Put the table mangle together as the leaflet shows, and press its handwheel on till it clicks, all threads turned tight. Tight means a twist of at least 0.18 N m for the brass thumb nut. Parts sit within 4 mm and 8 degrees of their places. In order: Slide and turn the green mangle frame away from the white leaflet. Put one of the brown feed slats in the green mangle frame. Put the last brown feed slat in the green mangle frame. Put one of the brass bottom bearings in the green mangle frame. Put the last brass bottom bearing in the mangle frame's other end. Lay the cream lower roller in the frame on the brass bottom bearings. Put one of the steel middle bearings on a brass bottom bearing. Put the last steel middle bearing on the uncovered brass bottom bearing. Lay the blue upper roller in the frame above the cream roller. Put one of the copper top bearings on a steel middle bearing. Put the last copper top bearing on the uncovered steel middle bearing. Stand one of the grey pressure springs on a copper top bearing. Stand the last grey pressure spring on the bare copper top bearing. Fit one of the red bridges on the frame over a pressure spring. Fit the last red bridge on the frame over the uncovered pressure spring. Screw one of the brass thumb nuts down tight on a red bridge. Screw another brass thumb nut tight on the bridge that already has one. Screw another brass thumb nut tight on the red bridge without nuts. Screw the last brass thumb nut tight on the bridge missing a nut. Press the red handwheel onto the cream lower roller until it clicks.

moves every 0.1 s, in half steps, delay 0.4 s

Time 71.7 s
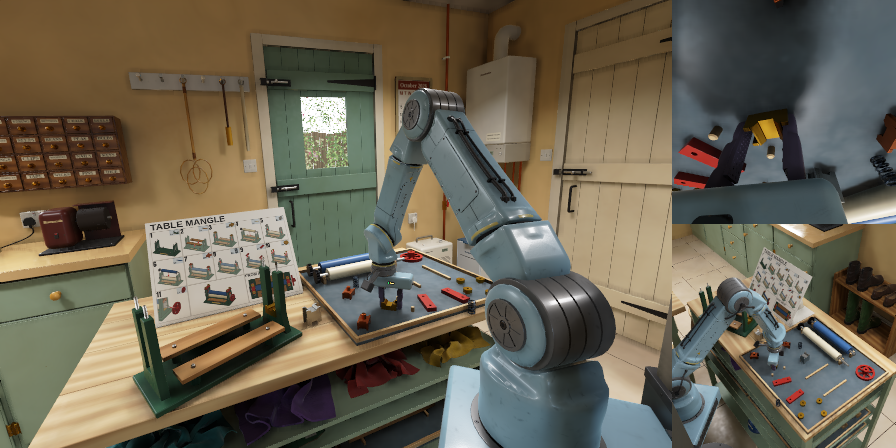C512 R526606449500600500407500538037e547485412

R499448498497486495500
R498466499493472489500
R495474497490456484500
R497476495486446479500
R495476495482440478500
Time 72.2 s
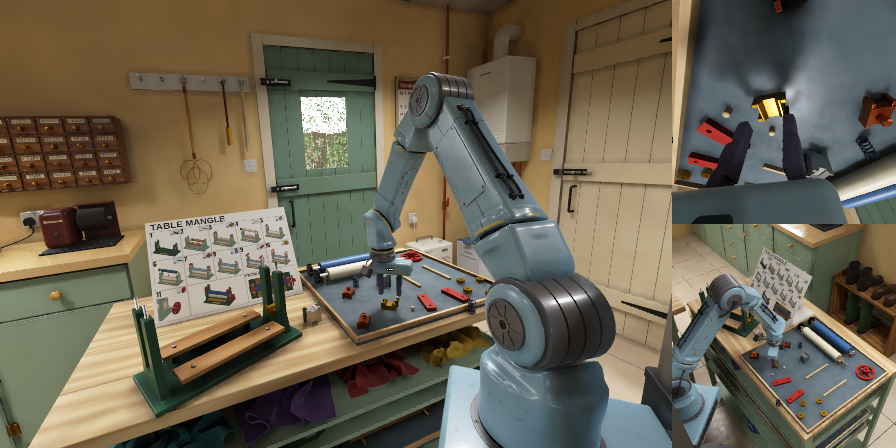C512 R525593449503600499405503531037e549479405

R495476495478438479500
R499476496474438480500
R499476496470440481500
R497478497469440483500e488516516
R497478495465442484500
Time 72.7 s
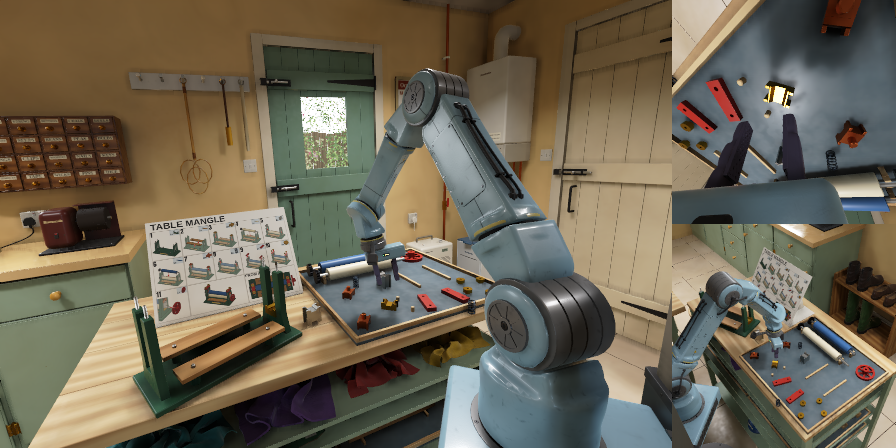C512 R524586448525596490405522476037e545479405

R498474494461444485500
R497474495459444486500
R497474495462452489500
R495474495466460490500
R495480497476472494500
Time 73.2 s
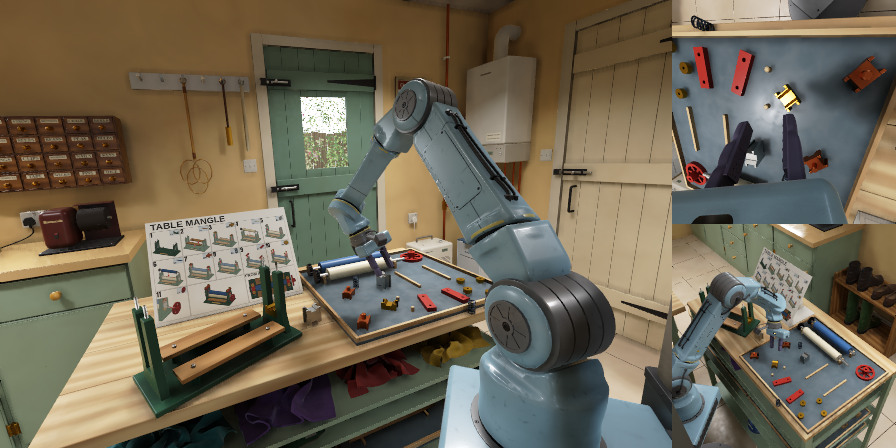C512 R523579447548586480437517424037e540483408

R498484499484484496500
R500490500493494498500
hold
hold
R500500500500500500500
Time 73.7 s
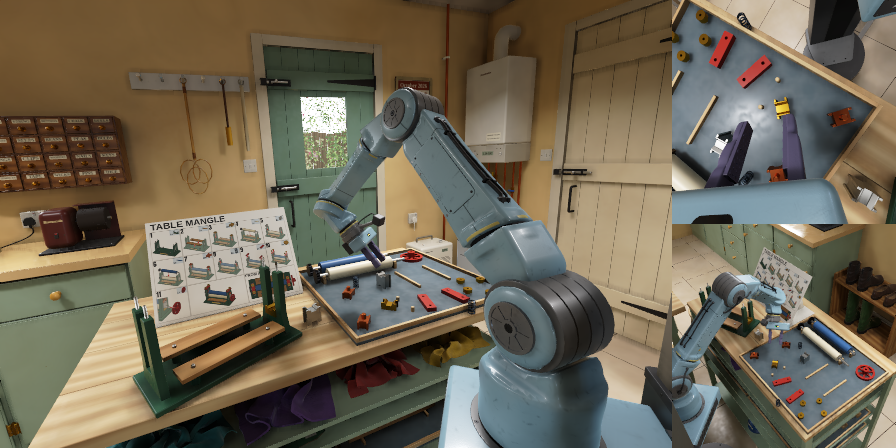C512 R522574446559577476461501408037e536486409

hold
R500502500
Re493500498
R499502498498500501500e483498490
R499502498e473498484
Re468498481
Re468496479
R501498502e473496482
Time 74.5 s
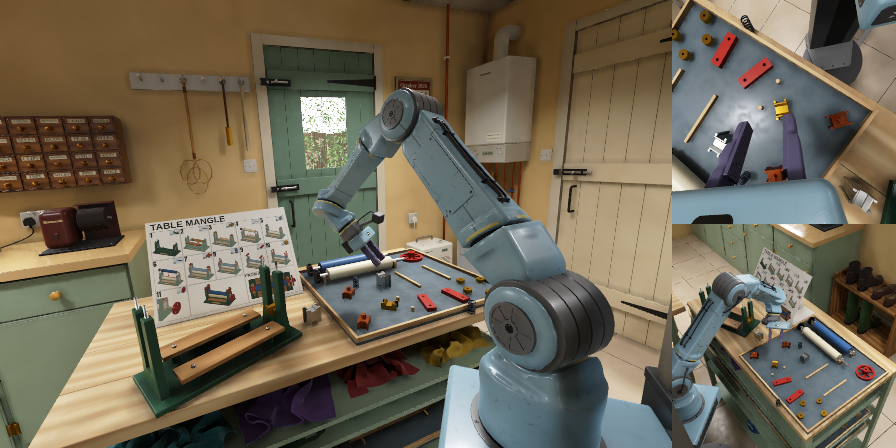C512 R523574446560576475462500408037e534486408

R501496502502500499500e482498486
Re490500492
hold
hold
R492502502
